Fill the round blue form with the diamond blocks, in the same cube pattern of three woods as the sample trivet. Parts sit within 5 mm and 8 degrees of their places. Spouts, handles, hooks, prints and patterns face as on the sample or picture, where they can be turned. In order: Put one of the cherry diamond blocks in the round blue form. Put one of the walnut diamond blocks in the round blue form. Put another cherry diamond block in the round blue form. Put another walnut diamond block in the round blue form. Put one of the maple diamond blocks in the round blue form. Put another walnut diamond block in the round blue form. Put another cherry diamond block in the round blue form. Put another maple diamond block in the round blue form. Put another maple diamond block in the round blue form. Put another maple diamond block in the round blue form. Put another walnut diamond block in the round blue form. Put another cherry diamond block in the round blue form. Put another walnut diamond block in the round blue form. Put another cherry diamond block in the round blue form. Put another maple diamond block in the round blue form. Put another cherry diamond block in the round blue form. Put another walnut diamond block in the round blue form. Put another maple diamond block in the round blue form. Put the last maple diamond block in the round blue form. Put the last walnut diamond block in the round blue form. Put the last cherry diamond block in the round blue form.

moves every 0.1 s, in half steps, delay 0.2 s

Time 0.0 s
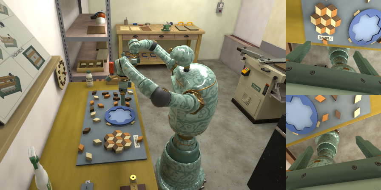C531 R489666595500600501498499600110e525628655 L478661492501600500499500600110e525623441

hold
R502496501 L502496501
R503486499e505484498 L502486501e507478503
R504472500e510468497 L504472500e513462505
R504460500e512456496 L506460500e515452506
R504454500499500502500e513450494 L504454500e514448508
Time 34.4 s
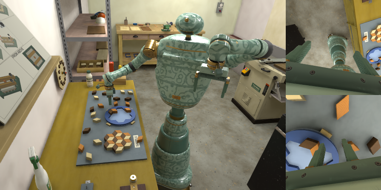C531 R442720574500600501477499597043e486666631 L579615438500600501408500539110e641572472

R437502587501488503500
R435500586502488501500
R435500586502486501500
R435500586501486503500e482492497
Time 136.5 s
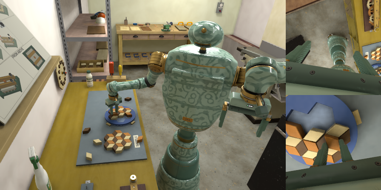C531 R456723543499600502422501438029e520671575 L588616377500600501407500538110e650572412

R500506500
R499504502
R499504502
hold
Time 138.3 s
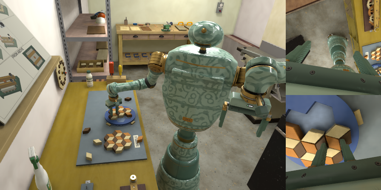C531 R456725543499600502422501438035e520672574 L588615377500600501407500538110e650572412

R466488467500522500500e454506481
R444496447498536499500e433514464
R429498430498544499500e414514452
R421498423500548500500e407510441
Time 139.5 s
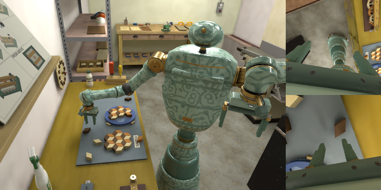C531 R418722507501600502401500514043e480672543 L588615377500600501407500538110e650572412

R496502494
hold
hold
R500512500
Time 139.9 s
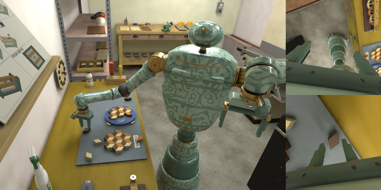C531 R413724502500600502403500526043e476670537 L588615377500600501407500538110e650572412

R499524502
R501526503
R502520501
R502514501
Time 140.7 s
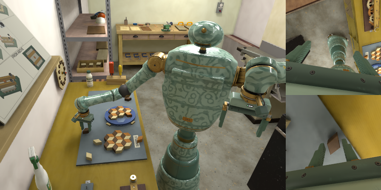C531 R413730502499600502403499525035e476671536 L588615377500600501407500538110e650572412

hold
R500500500500500500492
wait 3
R500472500
R506444502500498500500
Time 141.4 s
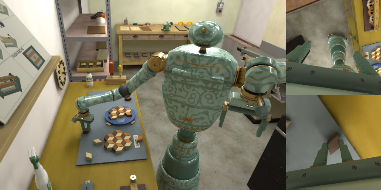C531 R413730502499600502403499525029e476671536 L588615377500600501407500538110e650572412

R521440513501490498500
R538450524501480498500
R560462537500468500500e538512554
R578474547500458500500e555516567
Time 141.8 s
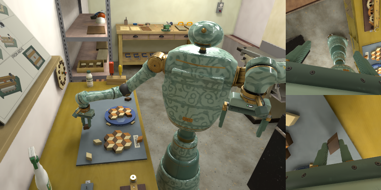C531 R416720503499600502402499520029e477671539 L588615377500600501407500538110e650572412

R590488554501454498500e565514574
R596498556501450498500e574510573
R598502557501450498500e582506568
R596502556501450498500e587500561
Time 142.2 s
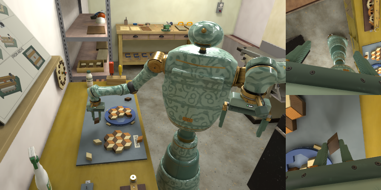C531 R433715513498600501401498490029e488674553 L588615377500600501407500538110e650572412

R594504555501450498500e592498555
R590506554501452498500e594496545
R577510544501460498500
R559512535501468498500
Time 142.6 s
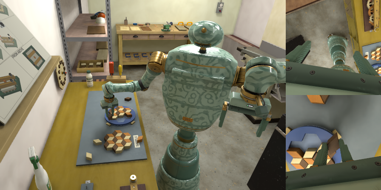C531 R453715525498600501411499454029e507674567 L588615377500600501407500538110e650572412

R537516521500480500500
R519516512500490500500
R509510506
hold
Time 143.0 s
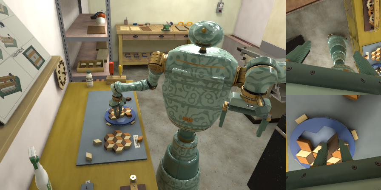C531 R464718531499600501422499437029e523674571 L588615377500600501407500538110e650572412

R500500500
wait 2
R500502500
R500506500
R500508500
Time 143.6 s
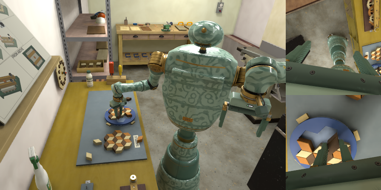C531 R465719532499600501423500436029e524674571 L588615377500600501407500538110e650572412

R500510500
R500510500
R500510500
R500510500e506508491
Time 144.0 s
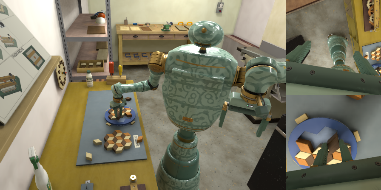C531 R465721532499600501423500436029e525675570 L588615377500600501407500538110e650572412

R499512502e506508490
R501512503e505504493
R502510501e504504495
R500510500e502504494
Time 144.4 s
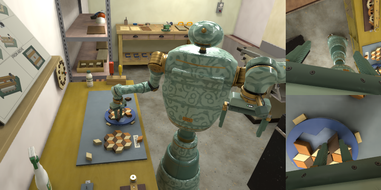C531 R465723532499600501423500437029e526676569 L588615377500600501407500538110e650572412

R496510500500502500500e499504493
R496510500500504500500
R497506501
R500502500
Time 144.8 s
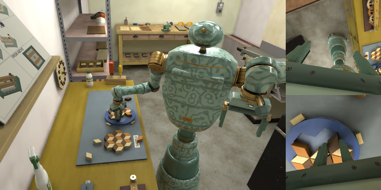C531 R464726532499600501422500437029e527677568 L588615377500600501407500538110e650572412

R500500500
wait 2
R500500500500500500510
R500500500500500500506
hold
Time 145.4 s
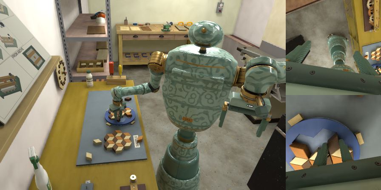C531 R464727532499600501422500438029e527677567 L588615377500600501407500538110e650572412

hold
hold
hold
R500482500
R499468497500500500508
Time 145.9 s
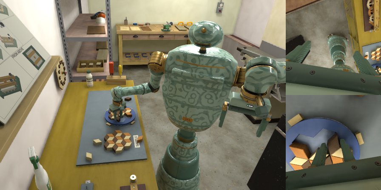C531 R464727532499600501422500438035e527677567 L588615377500600501407500538110e650572412

R492470482500496500500
R485478457500490500500e458506487
R474488431501486498500e439514469
R466496413501482498500e425516457
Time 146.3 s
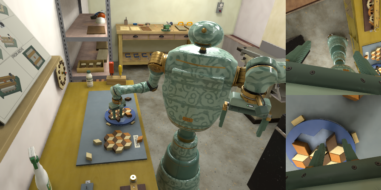C531 R463721529499600501423500436043e523676569 L588615377500600501407500538110e650572412

R462498403500480500500e420514446
R463498401500480500500e423512439
R463496401500480500500e428508432
R463496401499480502500e435506426
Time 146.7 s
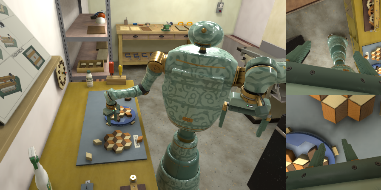C531 R455721509500600501432501426043e508679560 L588615377500600501407500538110e650572412

R463498401499480502500e442502420
R463498401498480499500e446498415
R462498398498480499500e452494411
R462498398497480501500e457488409
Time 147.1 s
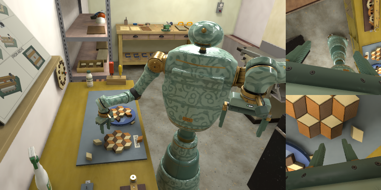C531 R447720488499600502444502417043e493680544 L588615377500600501407500538110e650572412

R463500399497480501500e462482407
R463502401499480502500e467478407
R464508403499480502500
R468514409497482501500
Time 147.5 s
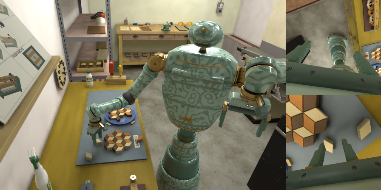C531 R439721466500600502457502410043e483677524 L588615377500600501407500538110e650572412

R475516429497486501500
R483512452497490501500
R493508475497494501500
hold
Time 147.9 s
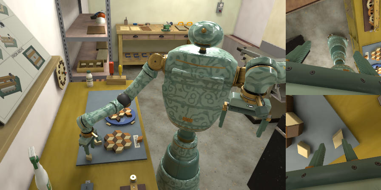C531 R432724449500600503468502405043e477670505 L588616377500600501407500538110e650572412

hold
hold
hold
R500510500
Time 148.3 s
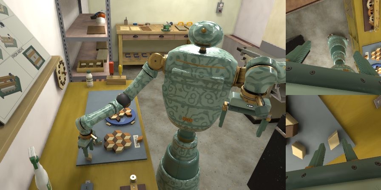C531 R431724447499600502470501405043e477669502 L588615377500600501407500538110e650572412

R498522499
R500528500
R500526500
R500518500
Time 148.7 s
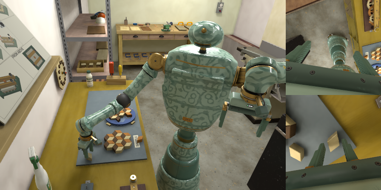C531 R431728447499600502470501405043e477669502 L588615377500600501407500538110e650572412

R500506500500500500480
R502500501
R504500502
hold
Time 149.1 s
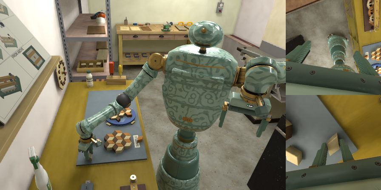C531 R431731447499600502470502405029e477669501 L588615377500600501407500538110e650572412

hold
R500500500500500500492
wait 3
R502472501
R504444506500504500500
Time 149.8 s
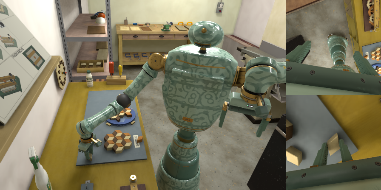C531 R431731447499600502470502405029e477669502 L588615377500600501407500538110e650572412

R513440522500512500500
R523450544500520500500
R537462569501534498500e531538556
R548472589501544498500e544544567
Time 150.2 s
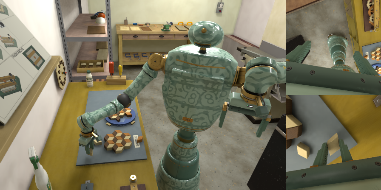C531 R433721450499600501464501407029e477670505 L588616377500600501407500538110e650572412

R554486600501550498500e544538589
R556494607503554499500e519512622
R560500608503556497500e512494635
R560502608502554496500e530494622
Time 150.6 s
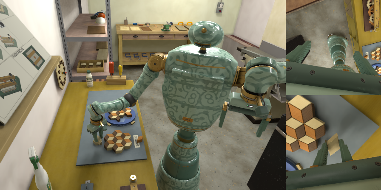C531 R444716469498600500436499424029e485679521 L588616377500600501407500538110e650572412

R560502607502554496500e551498609
R560502607501556498500e565498600
R560502607501556498500e579494593
R560502608501554498500e591490584
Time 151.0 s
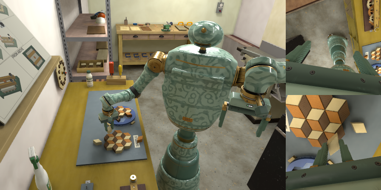C531 R456715492499600501411500455029e492679547 L588615377500600501407500538110e650572412

R560502608503554499500e602486574
R560502608503556499500e613482563
R554504606501554498500e616478549
R547506601501552498500e612476533
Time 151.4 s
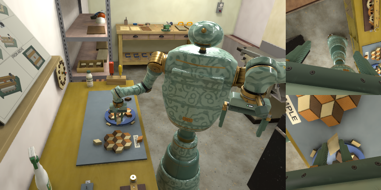C531 R469716514499600501400499494029e512677565 L588615377500600501407500538110e650572412

R541508586503544499500e599478516
R538512565502532501500
R529516540502520501500
R518516518502510501500
